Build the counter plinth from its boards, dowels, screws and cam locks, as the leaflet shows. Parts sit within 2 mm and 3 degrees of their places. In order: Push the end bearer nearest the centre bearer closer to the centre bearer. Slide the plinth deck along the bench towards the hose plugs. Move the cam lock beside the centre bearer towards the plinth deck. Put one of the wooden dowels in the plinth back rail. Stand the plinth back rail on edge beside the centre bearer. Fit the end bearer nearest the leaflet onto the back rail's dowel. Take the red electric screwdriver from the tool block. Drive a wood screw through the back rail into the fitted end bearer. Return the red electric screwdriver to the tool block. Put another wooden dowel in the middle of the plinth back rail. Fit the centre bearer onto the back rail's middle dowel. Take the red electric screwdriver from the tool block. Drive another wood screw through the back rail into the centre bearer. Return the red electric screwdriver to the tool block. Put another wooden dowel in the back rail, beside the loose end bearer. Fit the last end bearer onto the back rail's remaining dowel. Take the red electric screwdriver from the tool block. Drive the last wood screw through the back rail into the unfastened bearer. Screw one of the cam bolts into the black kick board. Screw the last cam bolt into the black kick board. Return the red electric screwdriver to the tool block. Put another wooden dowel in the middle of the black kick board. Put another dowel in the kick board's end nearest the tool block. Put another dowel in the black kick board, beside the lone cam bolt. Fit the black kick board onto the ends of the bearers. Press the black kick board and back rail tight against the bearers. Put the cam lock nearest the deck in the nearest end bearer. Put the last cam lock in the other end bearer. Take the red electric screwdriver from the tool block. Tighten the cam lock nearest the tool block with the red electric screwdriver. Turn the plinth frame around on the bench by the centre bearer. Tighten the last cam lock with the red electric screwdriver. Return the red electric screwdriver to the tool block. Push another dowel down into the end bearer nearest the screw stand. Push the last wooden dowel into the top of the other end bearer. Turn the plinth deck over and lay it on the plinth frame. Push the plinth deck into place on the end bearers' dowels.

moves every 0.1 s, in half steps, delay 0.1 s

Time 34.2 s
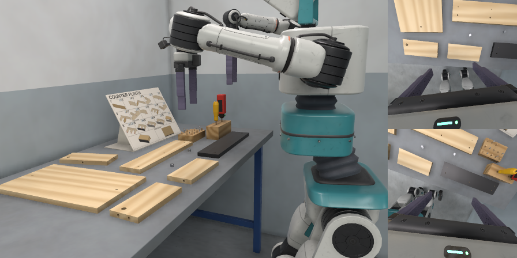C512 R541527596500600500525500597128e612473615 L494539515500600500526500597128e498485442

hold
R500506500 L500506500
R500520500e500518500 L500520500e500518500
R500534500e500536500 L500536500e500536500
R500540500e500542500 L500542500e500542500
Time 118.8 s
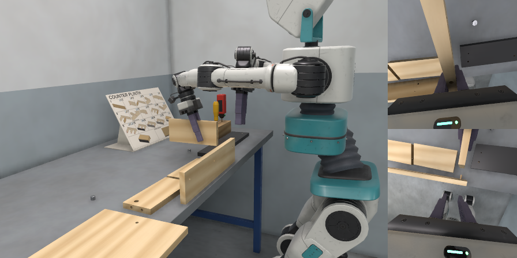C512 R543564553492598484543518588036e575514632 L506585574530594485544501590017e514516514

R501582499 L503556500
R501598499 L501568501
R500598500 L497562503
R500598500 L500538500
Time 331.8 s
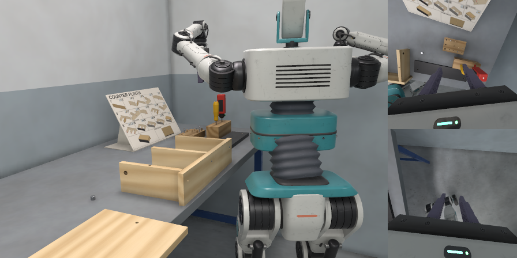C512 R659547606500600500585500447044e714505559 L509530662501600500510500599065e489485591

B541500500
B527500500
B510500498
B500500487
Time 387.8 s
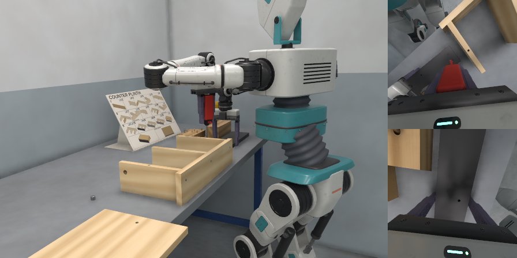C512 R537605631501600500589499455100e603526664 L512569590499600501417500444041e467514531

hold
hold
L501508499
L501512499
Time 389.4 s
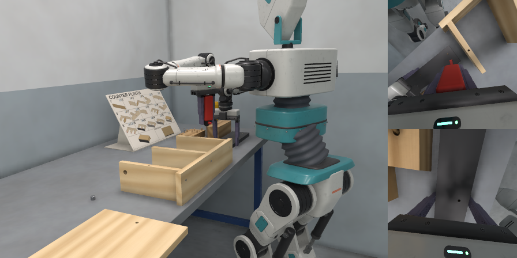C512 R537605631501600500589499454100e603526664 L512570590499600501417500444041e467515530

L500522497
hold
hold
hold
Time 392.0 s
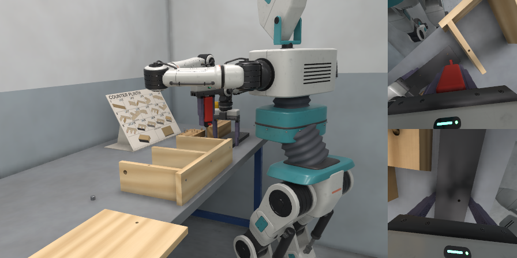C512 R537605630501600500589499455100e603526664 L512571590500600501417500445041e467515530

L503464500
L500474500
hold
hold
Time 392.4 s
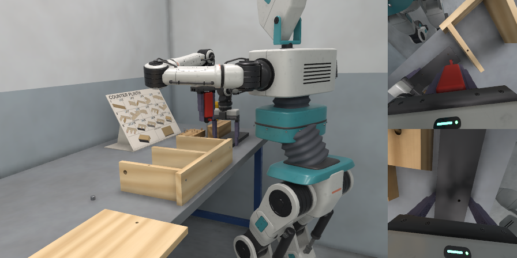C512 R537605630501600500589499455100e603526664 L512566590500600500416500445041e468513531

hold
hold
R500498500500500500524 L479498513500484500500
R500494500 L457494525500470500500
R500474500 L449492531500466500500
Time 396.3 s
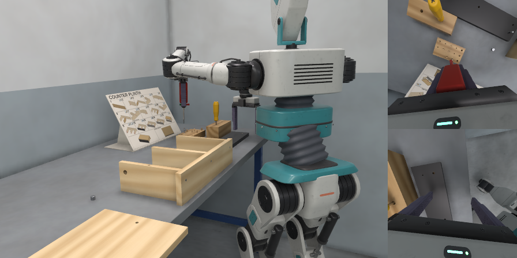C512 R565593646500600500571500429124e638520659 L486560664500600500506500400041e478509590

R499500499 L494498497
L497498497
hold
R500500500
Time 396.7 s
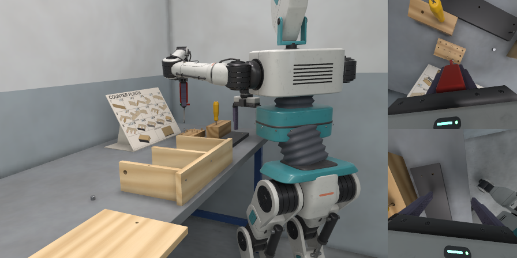C512 R565593646500600500571500429124e639520658 L486560664500600500506500400041e478509591

hold
hold
hold
L499512496
L499524493
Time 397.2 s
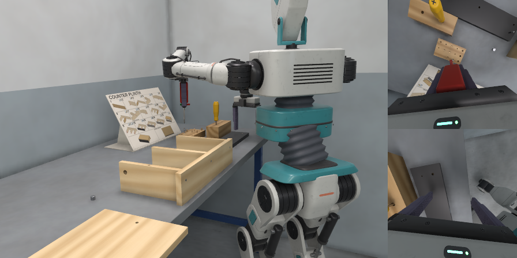C512 R565593646500600500570500429124e639520658 L486561664500600500505500400041e478509591

L497524494
L499514499
hold
hold
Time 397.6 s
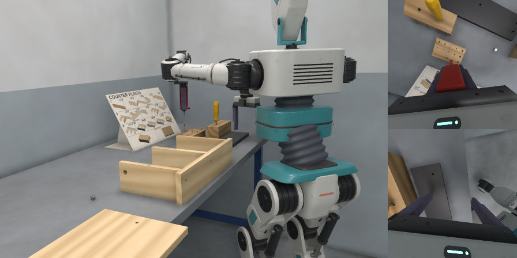C512 R565593646500600500571500429124e639520658 L486565663500600500505500400041e477511590

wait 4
L499498499
hold
hold
hold
L501500501
L501504501
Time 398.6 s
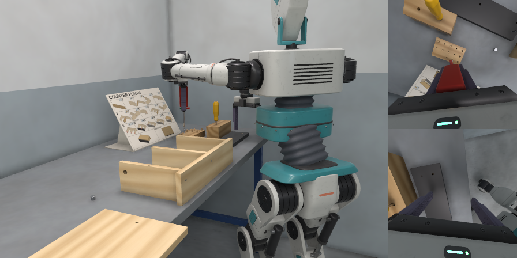C512 R565593646500600500570500429124e639520658 L485565663500600500505500400041e477511590

L500506500
L501504499
L501506499
L501508501
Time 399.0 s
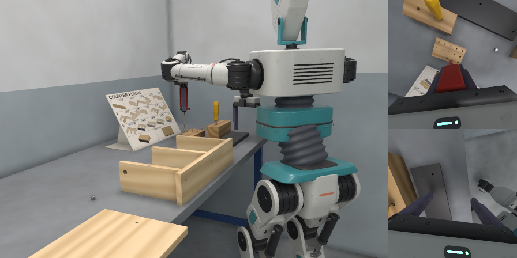C512 R565593646500600500570500429124e639520658 L486566663500600500505500400041e477511590

hold
hold
L499498499
L499482499
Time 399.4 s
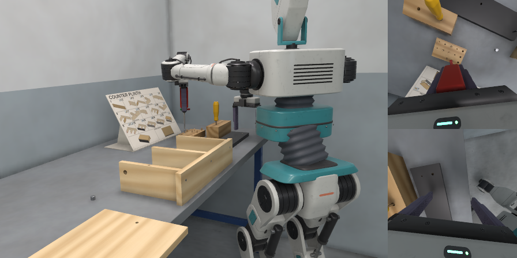C512 R565593646500600500570500429124e639520658 L486566663500600500505500400041e477512590

L500470500
L501466499
L500468500
L501470501
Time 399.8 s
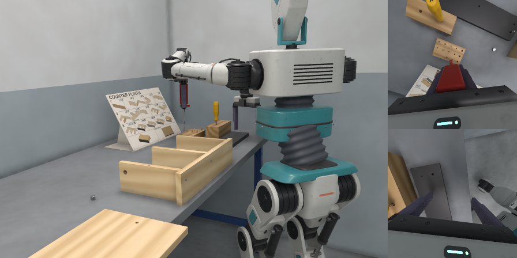C512 R565593646500600500570500429124e639520658 L486561663500600500505500400041e477510590

L513470501
L521470501
L517480500
hold
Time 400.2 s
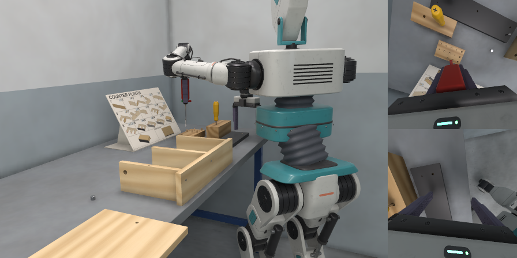C512 R565593646500600500570500429124e639520658 L488555664500600500506500400041e479507591

hold
hold
R475496474489494508500 L510456501500514500500e510470504
R448494450479490515500 L520414503500528500500e523436509
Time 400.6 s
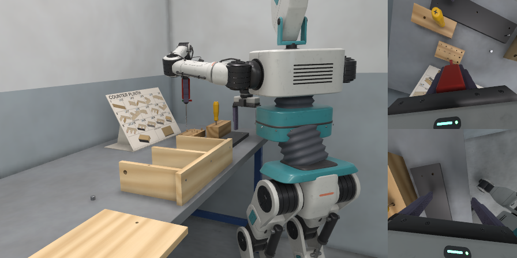C512 R564593646500600499571499429124e639520658 L489554663500600500504500400041e479507592

R439492442474488520500 L527396504500532500500e532418510
R439492442474486520500 L525400503500532500500e537424509
R438490443474486520500 L528404506500534500500e544428510
R439490442474488520500 L534410506500534500500e551432512
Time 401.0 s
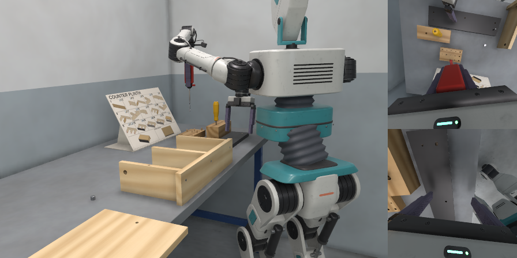C512 R549591631486596476579497438124e634526657 L495530665500600500476500403041e488488594

R441490440474488520500 L547420507500534500500e554444512
R439490442474488520500 L557436509500534500500e554454514
R441488443474488520500 L571456512500536500500e551468517
R441488443474488520500 L585470514501536501500
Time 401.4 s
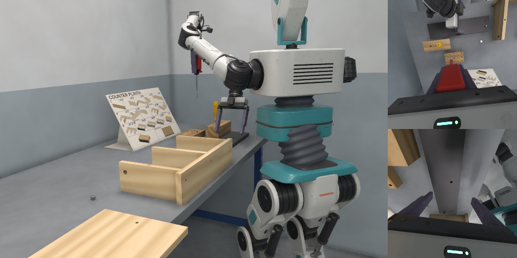C512 R536588619476587456585497447124e628534653 L508516667500600500451500413041e499477598

R441488443473488521500 L593484515501534501500
R445488447476488518500 L598494516500532500500
R468492467486492511500 L598504516499534499500
L593512515500534497500
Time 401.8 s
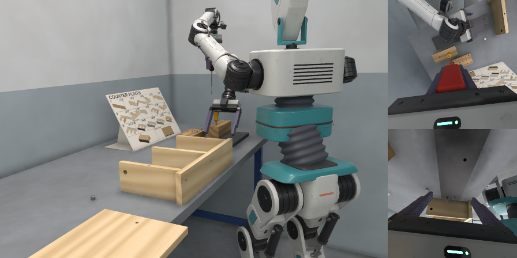C512 R526586608471575441589499454124e622540649 L526514670500600500432500426041e507476602

R500500500 L583524513501534499500
L572540513500534500500
L555560510500534500500
L544574507501536499500
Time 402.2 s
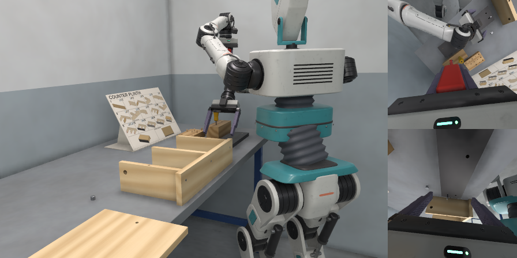C512 R526586608470575441589499455124e621540648 L545524673499600500414499449041e515479608

L530586504501534499500
L523592503500532500500
L520596503499532499500
L520596503500534500500
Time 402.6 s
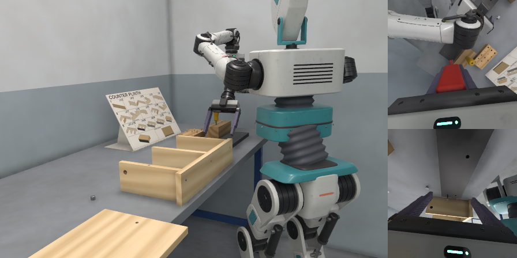C512 R526586608470575441589499455124e621540648 L550541674500600500405500470041e512486611

L520596503501534499500
L520588503501530499500
L511552503500518500500e501522507
L503514500e503498500
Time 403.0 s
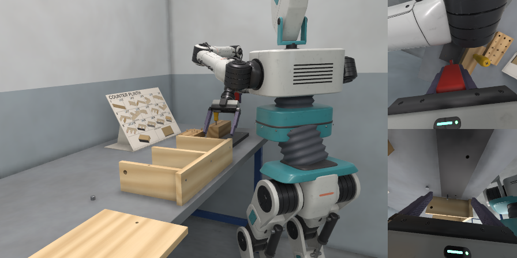C512 R526586608470575441589499454124e621540648 L554562675500600500400500494041e510496614

Le500494497
hold
hold
hold
R500528500
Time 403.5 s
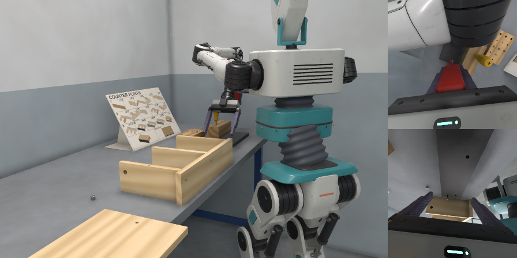C512 R526586608470575441589499454124e621541648 L554562675500600500400500494041e511496614

R501558501
R501564501
R501556501
R500546500500500500500
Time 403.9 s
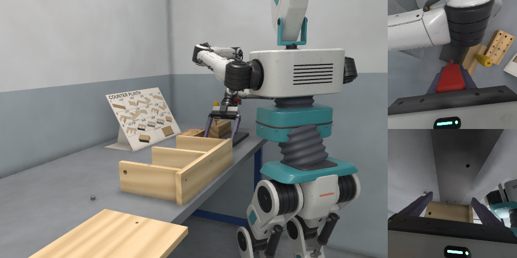C512 R526596608470575440589499455124e621545647 L554562675500600500400500494041e511496614

R500534500
R500520500
hold
hold
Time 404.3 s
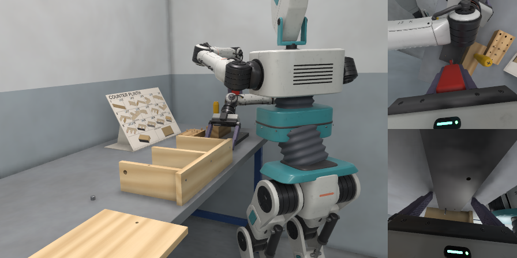C512 R526603608470575440589499455124e621549645 L554562675500600500400500494041e511496614

R501500499500500500460
R500500500500500500460
R500500500500500500460
hold
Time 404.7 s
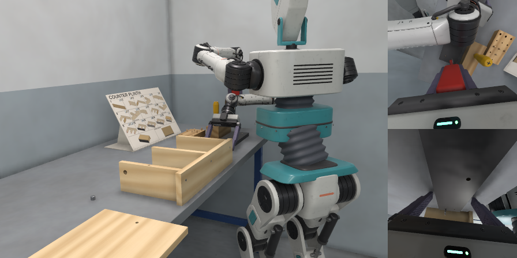C512 R526603608470575440589499455124e621549645 L554562675500600500400500494041e511496614

hold
hold
hold
R500500500500500500460
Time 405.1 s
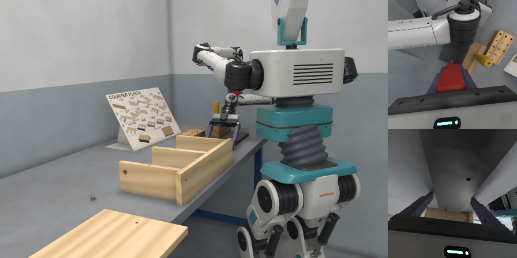C512 R526603608470575440589499455100e621549645 L554562675500600500400500494041e511496614

R500500500500500500490
R500500500500500500490
R500500500500500500490
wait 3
L503514497
L504528496
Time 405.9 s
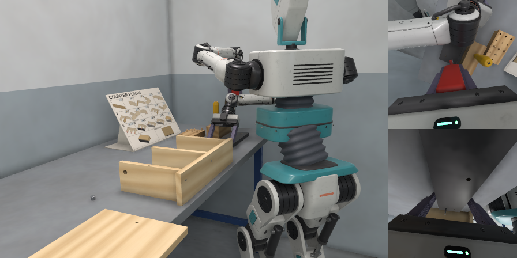C512 R526603608470575440589499455100e621549645 L554562675500600500400500494041e511496614

L503526497
L501514499
L500504500
hold
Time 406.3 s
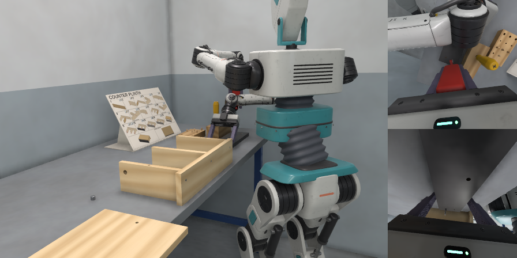C512 R526603608470575440589499455100e621549645 L555568674500600500400500494041e510499614

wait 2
L501500499
L501504499
L500506500
L500506500
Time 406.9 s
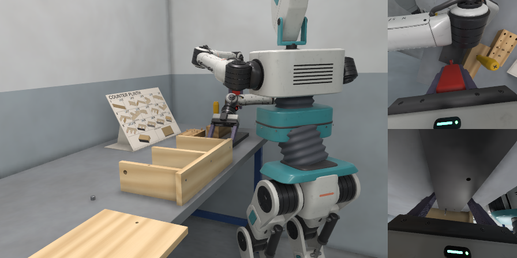C512 R526603608470575441589499455100e621549645 L555568674500600500400500494041e510499614

L500508500
L499510499
L500512497
hold
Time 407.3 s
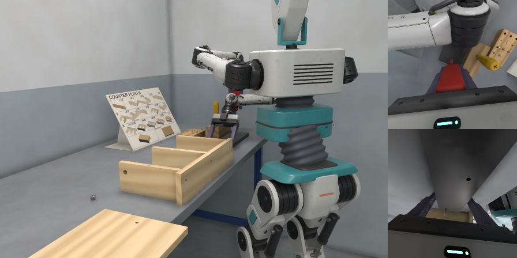C512 R526603608470575440589499455100e621549645 L555569674500600500400500494042e510499614

hold
hold
hold
hold
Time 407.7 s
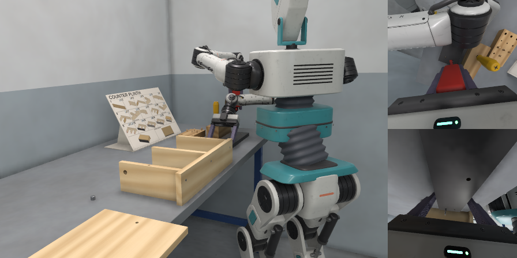C512 R526603608470575440589499455100e621549645 L555569674500600501400500494041e510499614

hold
L500508500
R500500500 L500512500
hold
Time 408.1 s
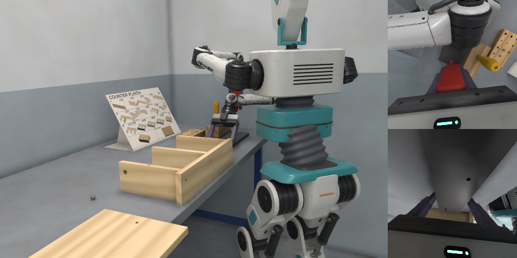C512 R526603608470575441589499454100e621549645 L555569675500600501400500494041e510500614

L501514499
hold
hold
L499516499
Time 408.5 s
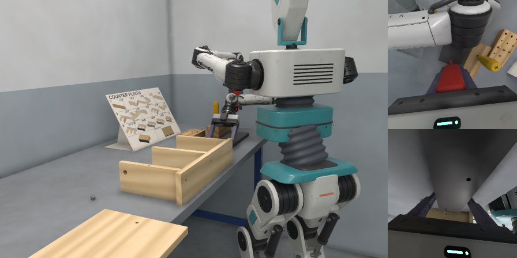C512 R526603608470574440589499455100e621549645 L555569674500600501400500494041e510500614

hold
L500518500
L500520500
L500524500
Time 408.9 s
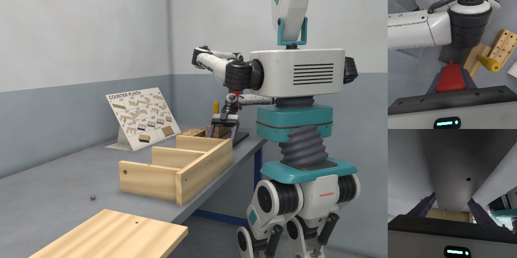C512 R526603608470575440589500455100e621549645 L555569674500600501400500494041e510500614

L500526500
hold
hold
hold
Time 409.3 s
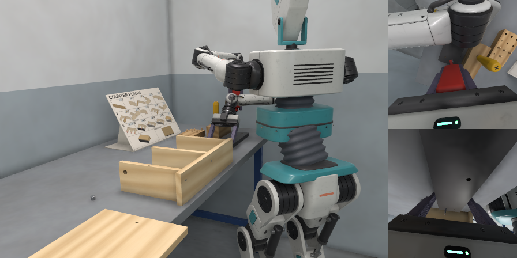C512 R526604608470575441589500455100e621549645 L555570674500600500400500493041e510500614

L500524500
hold
hold
hold
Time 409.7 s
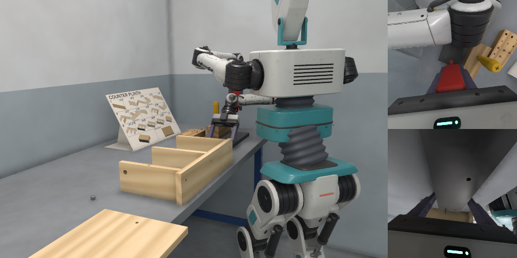C512 R526604608470575441589500454100e621549645 L555570674500600500400500493041e510500614

L500522500
L500526500
L500530500499502499500
L500532500
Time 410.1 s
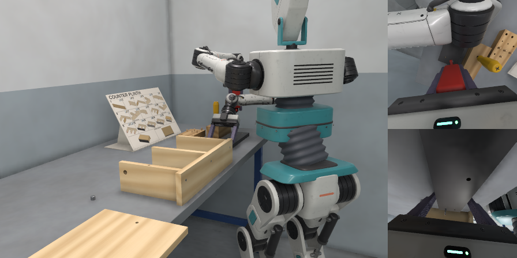C512 R526604608470575441589500454100e621549645 L555570674500600500400500493041e510500614

L500534500
L500536500
hold
hold
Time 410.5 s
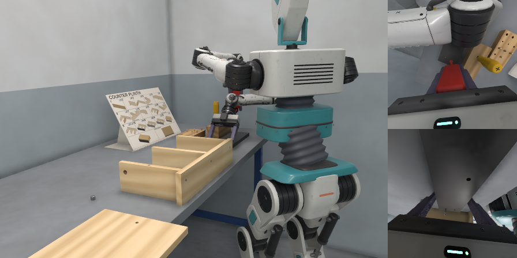C512 R526604608470575441589500454100e621549645 L555571674500600500400500493041e510501614

L500536500
L500536500
hold
L500536500
